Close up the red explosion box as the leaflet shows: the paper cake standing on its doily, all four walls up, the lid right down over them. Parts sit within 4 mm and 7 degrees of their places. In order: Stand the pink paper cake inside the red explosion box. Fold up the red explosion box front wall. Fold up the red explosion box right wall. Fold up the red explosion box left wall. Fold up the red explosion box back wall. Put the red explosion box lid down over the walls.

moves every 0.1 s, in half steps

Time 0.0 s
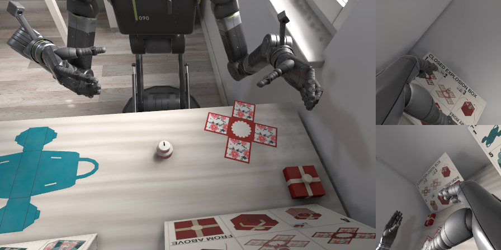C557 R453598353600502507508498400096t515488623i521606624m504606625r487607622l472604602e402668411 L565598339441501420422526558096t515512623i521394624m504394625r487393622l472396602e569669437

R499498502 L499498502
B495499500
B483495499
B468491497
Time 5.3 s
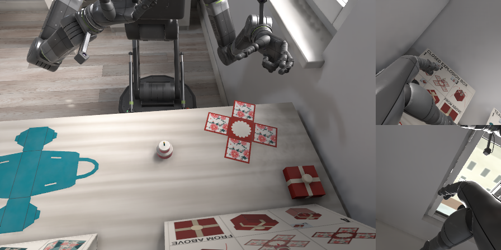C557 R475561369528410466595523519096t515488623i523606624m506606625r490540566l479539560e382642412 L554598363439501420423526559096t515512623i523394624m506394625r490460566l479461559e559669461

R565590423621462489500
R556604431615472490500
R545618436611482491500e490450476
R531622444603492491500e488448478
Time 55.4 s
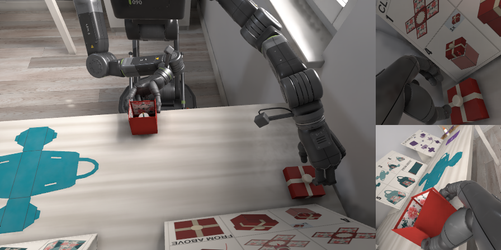C557 R474650360507518402400500492077t515502625i524593625m506593625r490543556l478542551e424663425 L588633305534594496473514595045t515483624i524424625m506424625r490460566l479461560e563604408

L512540507
L518556506
L519558503
L517552502
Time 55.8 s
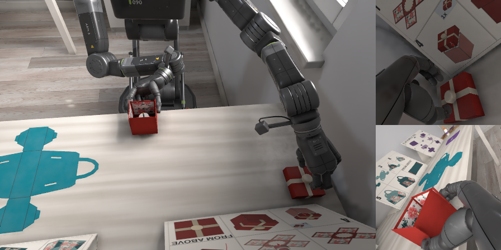C557 R475650360507518402400500492077t515502625i524593625m506593625r490543556l478542551e424663425 L592644306534594496473514595045t515483624i524423625m506424625r490460566l479461560e564608409

L513542503
L507522502
hold
hold
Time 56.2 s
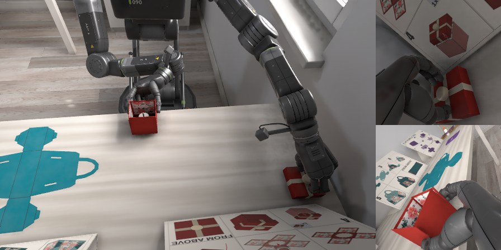C557 R474650360507518402400500492077t515502625i524593625m506593625r490543556l478542551e424663425 L594649306534594496473514595045t514483624i524423625m506424625r490460566l479461560e563610409

hold
L502504501t501500501
L502506501
L503508503t501494500i500505500m500506500
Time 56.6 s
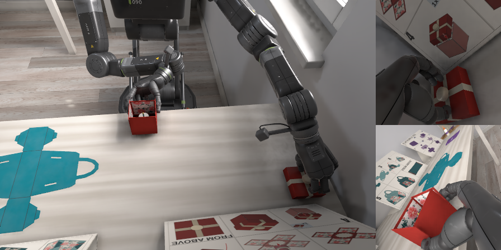C557 R474650360507518402400500492077t515502625i524593625m506593625r490543556l478542551e424663425 L594649305534594496473514595045t514483624i524423625m506424625r490460566l479461560e562610408

L503508503t501489500i500511500m500511500
Lt501488500i500512500m500512500
Lt502489500i500512500m500511500
Lt502490500i500505500m500500499
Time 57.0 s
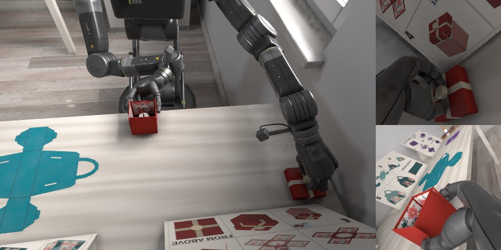C557 R474650360507518402400500492077t515502625i524593625m506593625r490543556l478542551e425663425 L594650305534594496473514595023t513473624i524435626m506435626r490460566l479461560e562610408

Lt503498499i499501499m500502498
Lt503494497i499503498m500505497r500500497l500500498
Lt504489496i499507497m500509497l501500497
L499488504t503488497r500500497
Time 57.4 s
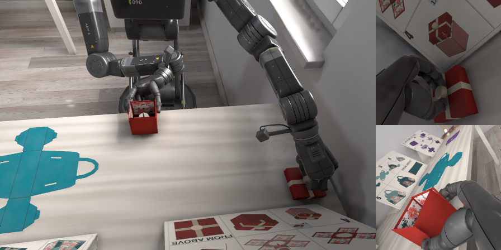C557 R474650360507518402400500492077t515502625i524593625m506593625r490543556l478542551e424663425 L594650305534594496473514595018t513469623i524437625m506436624r490460564l479461558e562610408

L499464504t503488497i499508498m500508498r500500497l501499497
L490434503t502490498i499506499m500506499r500500497e510470499
L471410501500502500500t501492498i499504499m500504499r500500497l500500498e506460498
L443416503500508500500r500500497l500500498e504474499
